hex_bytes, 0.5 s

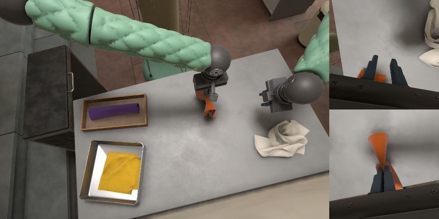R 103 666 320, 0 100 0, -98 0 -20, 3. L 319 677 283, -5 96 27, 11 28 -95, 30. Base. Camera 830, -9 93 35, 99 10 0

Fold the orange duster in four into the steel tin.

9E69EB5F18027FE8D5F2C800800800800800800BB1800800800
